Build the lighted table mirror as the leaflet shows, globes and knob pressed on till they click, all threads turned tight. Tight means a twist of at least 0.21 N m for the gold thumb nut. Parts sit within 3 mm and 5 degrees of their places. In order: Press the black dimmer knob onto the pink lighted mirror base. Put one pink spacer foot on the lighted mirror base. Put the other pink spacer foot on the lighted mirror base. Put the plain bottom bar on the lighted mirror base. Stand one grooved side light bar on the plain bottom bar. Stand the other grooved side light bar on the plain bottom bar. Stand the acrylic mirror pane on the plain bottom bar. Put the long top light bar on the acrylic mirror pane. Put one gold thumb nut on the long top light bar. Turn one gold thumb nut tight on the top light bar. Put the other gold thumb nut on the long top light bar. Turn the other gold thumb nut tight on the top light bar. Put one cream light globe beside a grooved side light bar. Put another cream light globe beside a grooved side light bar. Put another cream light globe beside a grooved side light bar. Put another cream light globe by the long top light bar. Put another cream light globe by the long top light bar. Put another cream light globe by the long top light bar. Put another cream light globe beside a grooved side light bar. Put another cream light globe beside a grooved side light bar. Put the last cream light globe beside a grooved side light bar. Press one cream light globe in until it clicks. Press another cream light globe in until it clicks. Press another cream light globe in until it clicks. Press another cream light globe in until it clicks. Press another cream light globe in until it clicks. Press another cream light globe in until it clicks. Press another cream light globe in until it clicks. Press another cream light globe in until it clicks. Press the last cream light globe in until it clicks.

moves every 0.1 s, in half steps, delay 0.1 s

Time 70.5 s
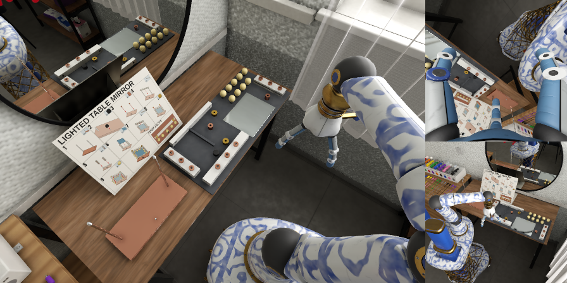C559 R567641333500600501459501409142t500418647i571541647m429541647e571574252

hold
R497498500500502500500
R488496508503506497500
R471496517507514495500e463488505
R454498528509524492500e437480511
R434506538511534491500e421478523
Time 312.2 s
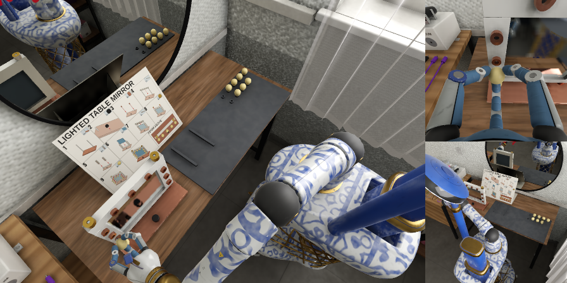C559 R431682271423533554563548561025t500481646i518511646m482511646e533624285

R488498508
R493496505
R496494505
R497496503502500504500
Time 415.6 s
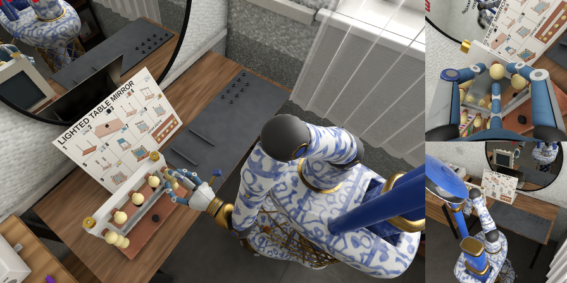C559 R468671319418498558498600500044t500470646i526515646m474515646e535599311

R570504457489508501500t500483500i515509500m485508500
R590504465480516504500t500482500i516509500m484509500e530488460
R586506493466530508500t500482500i517509500m484510500e529484473
R567510527454542510500t500482500i517509500m483510500
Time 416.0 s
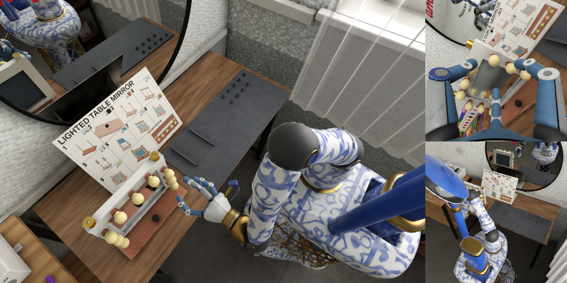C559 R484673310422503563496599489085t500449647i543525647m457525647e541597303

R544516550446548513500t500486500i514508500m487508500
R530516556446550516500
R522516554446552519500
R516516551446554522500
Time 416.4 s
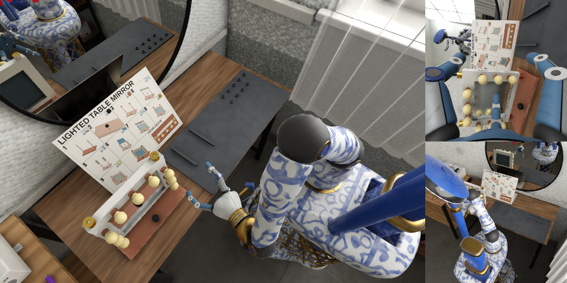C559 R493676319442521578480590461118t500433647i558533647m442533647e542593308

R510516549449554524500
R506514545451552526500m499500500
R504512538451554529500
R505510534452556530500
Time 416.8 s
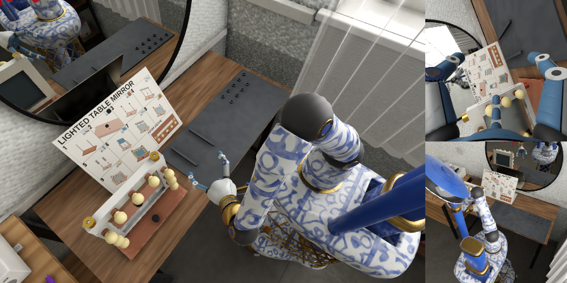C559 R496680330466544583448565444120t500432647i560534647m441534647e544588318

R505510531457558531500
R503508530458560530500
R502508525459562531500
R501506523462562531500
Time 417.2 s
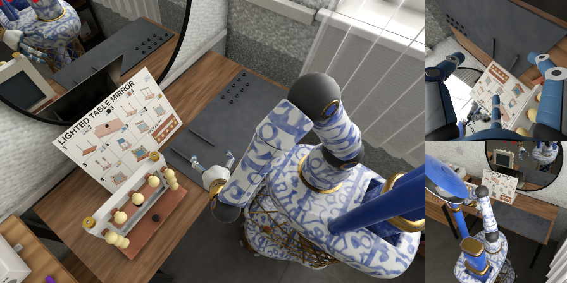C559 R498683336487566574416532457121t500432647i560534647m441534647e548584326

R501504520465564531500
R500504518466568529500
R497504519468570528500
R495502517471570527500
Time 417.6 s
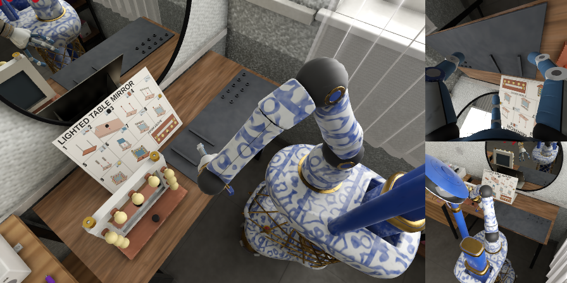C559 R499685340501582557400504496121t500432647i560534647m441534647e552581333

R497502516472572526500
R497500516473574522500
R494500516474576520500
R494500516474578517500
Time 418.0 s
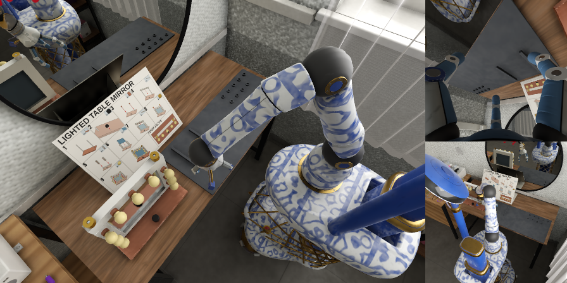C559 R498686343509593535412491547121t500432647i560534647m441534647e555580338

R495500514477578514500
R495502514477578511500
R495502514476578509500
R495500514476578506500
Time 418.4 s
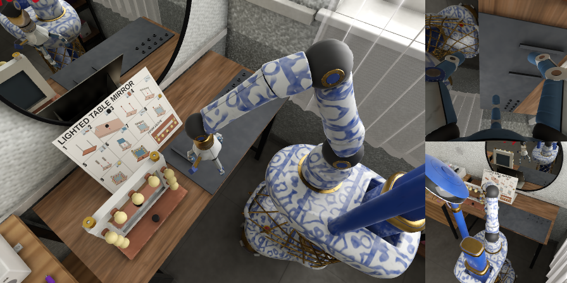C559 R497686345512599512453495588121t500432647i560534647m441534647e556579343

R495500514476580503500e506502532
R498502514476580500500
R498502514476578497500
R499502513476578494500
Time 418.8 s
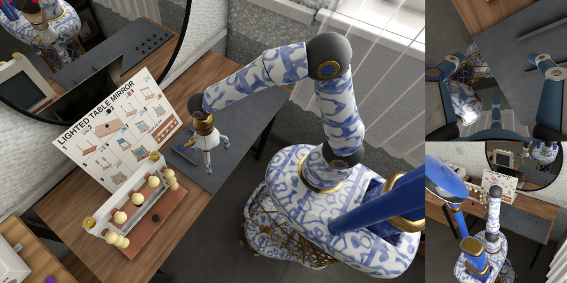C559 R496687348508599488509511599121t500432647i560534647m441534647e557580349

R498502514474578490500
R498504514472578489500
R498504514471578488500
R498502514471576488500
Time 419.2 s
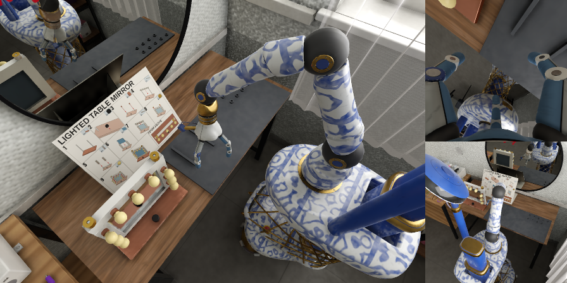C559 R496687350500594467561526575121t500432647i560534647m441534647e558581354

R497500516469576484500
R497502516468574482500
R497502519466572481500
R497500521465572480500
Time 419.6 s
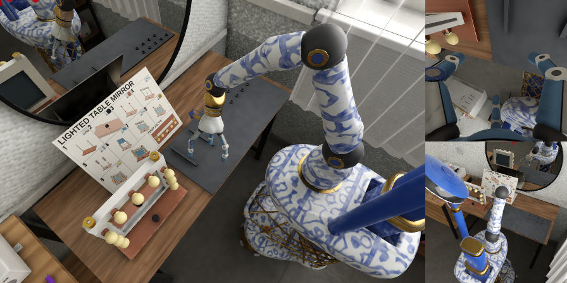C559 R495688352487585450593529524121t500432647i560534647m441534647e559582359

R496500526465570480500
R493500529466566481500
R493500529471558485500
R494498524477546487500
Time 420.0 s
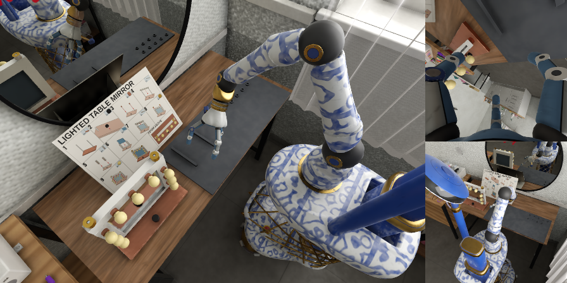C559 R493687358467573440593512464121t500432647i560534647m441534647e561584366

R497498519481532491500
R497500513488522495500
R498500506494510498500
hold
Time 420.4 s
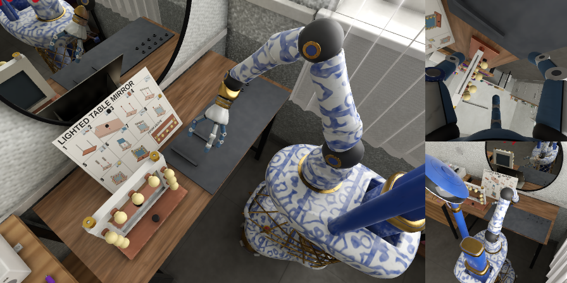C559 R492687361458568440583502444121t500432647i560534647m441534647e561584368

R500500500500500500500
hold
B500501500
B500507500
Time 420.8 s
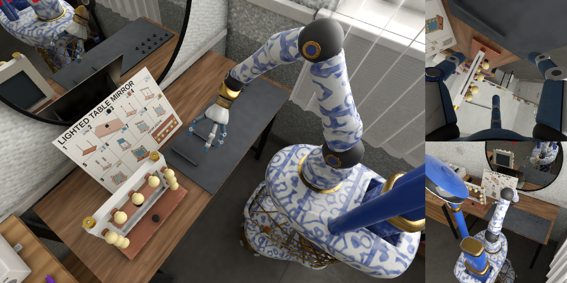C559 R492687361458568440583501444121t500432647i560534647m441534647e561585368

B500517500
B500530500
B500540500
B500545501
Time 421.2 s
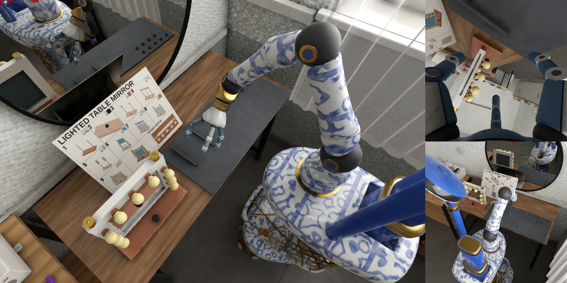C559 R487687355458568440583501444121t500432647i560534647m441534647e554585359

B500546501
B500543500
B501536500
R502498501 B501526500
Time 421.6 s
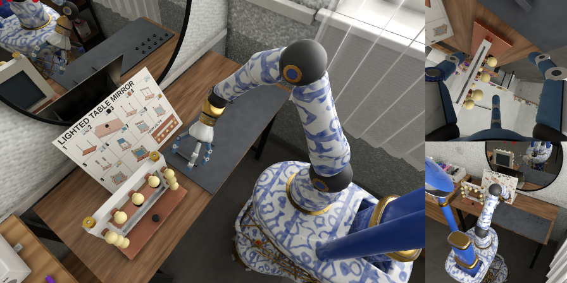C559 R477687341458568440583501444121t500432647i560534647m441534647e546585347

B500513500
hold
hold
hold
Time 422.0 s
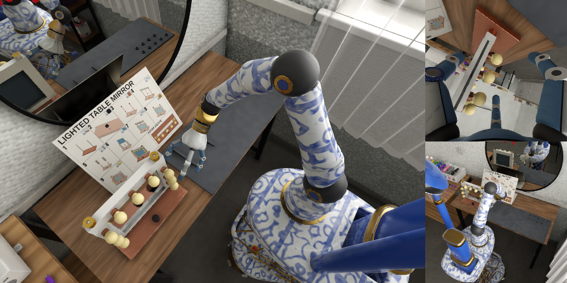C559 R473687335458568440583501444121t500432647i560534647m441534647e542584342

hold
hold
R492510491
R485520481
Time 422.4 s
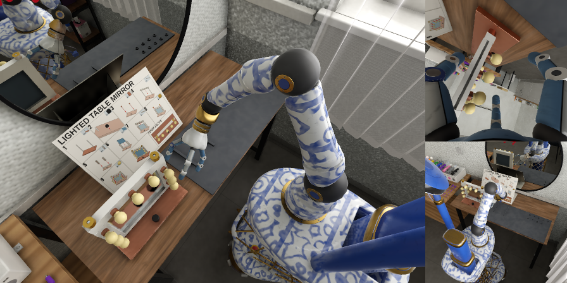C559 R473687336458568440583501444121t500432647i560534647m441534647e542584342

R480528472
R480532469
R481528473500502500500
R487520481
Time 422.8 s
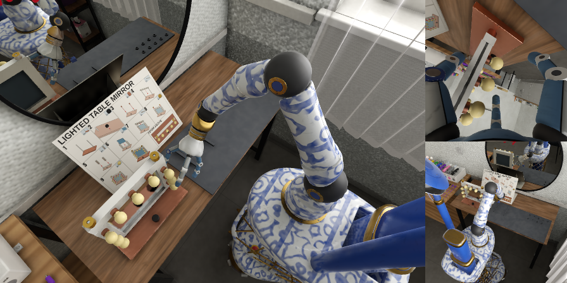C559 R469692331458568439583501444121t500432647i560534647m441534647e538587343

R495510490
hold
hold
hold
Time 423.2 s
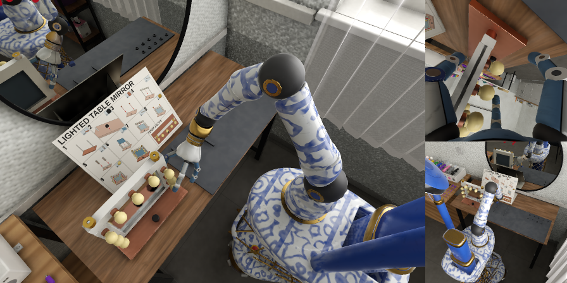C559 R467695328457568440582501443121t500432647i560534647m441534647e536588343

hold
R494508492
R486516482500502500500
R486520480500504500500
R490516484500504500500
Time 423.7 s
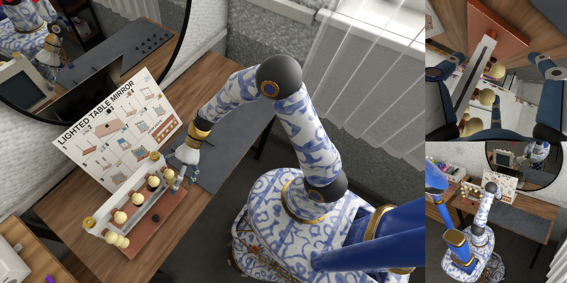C559 R465697326457567440582501443121t500432647i560534647m441534647e535589343

R495508490
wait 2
Rt500503500i498499500m502499500
Rt500508500i493496500m507497500
Rt500512500i490495500m510495500
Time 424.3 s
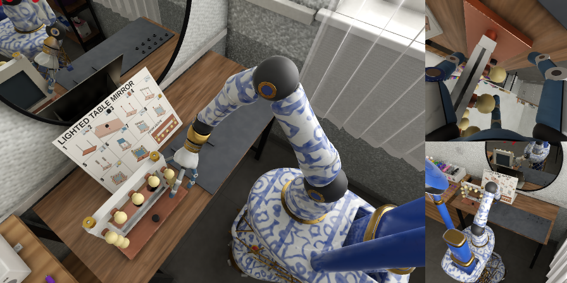C559 R464699324456567441581501442120t500432647i559534647m441534647e533590344

Ri490495500m510495500
Rt500506500i490495500m509494500
Rt500492500i490494500m510494500
Rt500492500i490494500m510494500
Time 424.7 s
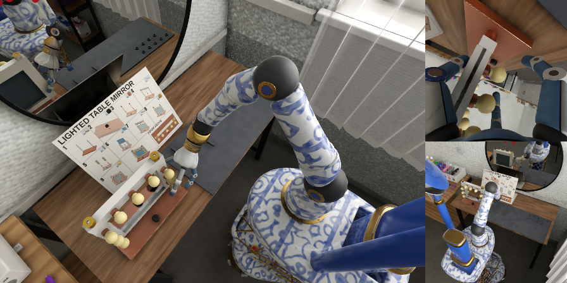C559 R464699325456567441581501441098t500442647i548528647m452528647e533590344

Ri490494500m510494500
Ri490494500m510494500
Ri490494500m511494500
Ri489494500m511494500
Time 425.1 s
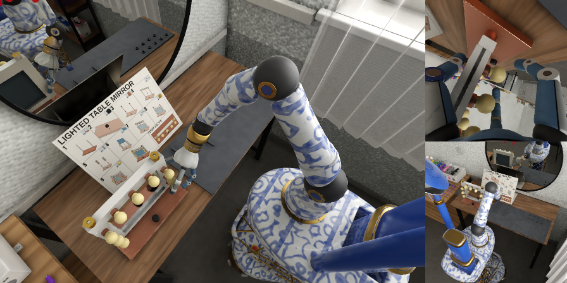C559 R464699324456567441581501442085t500434647i537522647m463521647e533590344

Ri489493500m511494500
Ri489493500m511493500
Ri489493500m511493500
Ri489493500m500500499
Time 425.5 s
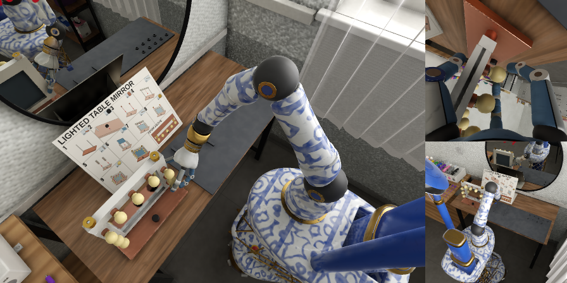C559 R464699324456567441581501442066t500434647i525514647m475515647e533590344

Rt500512500i495497497m505496497
Rt500525499i483491489m519488489
Rt500539494i470482475m533480477
Rt500544489i462478465m540476466
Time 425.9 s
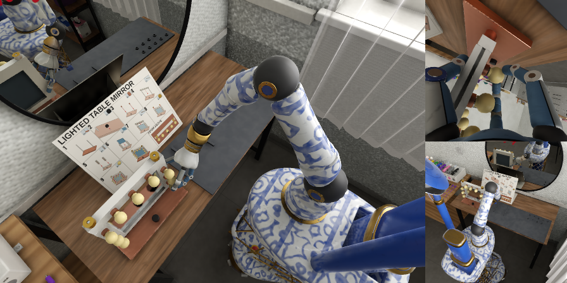C559 R464699324456567441581502442051t500442647i517510645m481512645e533590344

Rm538476467
Ri462481467m537476468
Rt500542490m536476469
hold
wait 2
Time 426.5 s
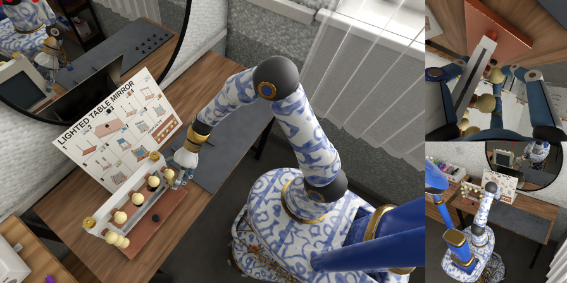C559 R464699325456568441581502442049t500444646i517509645m483513644e533590343

Ri462481468
hold
hold
Ri462482468
Rm536475469
hold
Ri461482468
hold
hold
hold
Ri461483468
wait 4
Ri461483469
hold
Ri461484469
hold
hold
Rt500541490
hold
hold
hold
Ri461485469
hold
hold
hold
Rt500534493i467485476m531479477
Rt500513500i486495494m513491494
R502498501t500499500i500500501m500500501
Rt500499500i501501500m499500500
R500498500t500499500m499501500
Rt500499500i501502499m499500499
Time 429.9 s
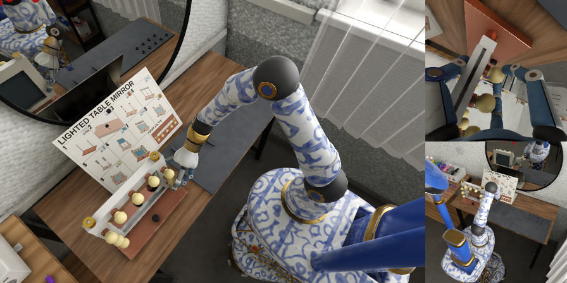C559 R464699325456568441581502442054t500441646i519510645m481514645e533590343

Rt500496500i504504500m495502500
Rt500491500i517511501m481508501
Rt500487500i528517501m467516500
R500496500t500485500i531518501m469516501
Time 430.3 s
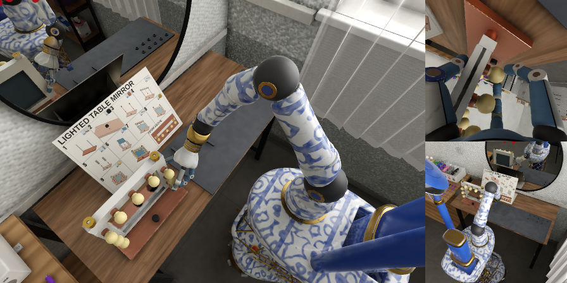C559 R464699324456567441581502442072t500435646i528516646m471518646e533590343

R500484500t500486500i526515500m475513500
R500468500m487507500
R500452500t500497500
R498444499t500501500i503502500
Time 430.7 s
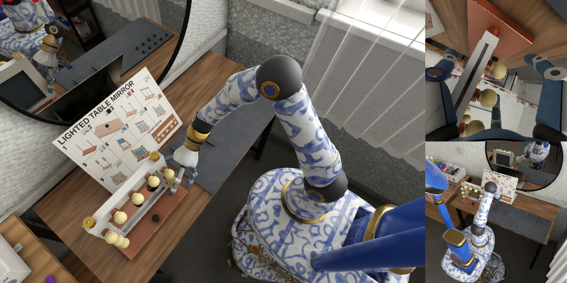C559 R464694325456568441581501441127t500419646i557533647m442534647e536587341

R500452497t500503500
R501466498t500504500
R500482500t500504500
Rt500505500
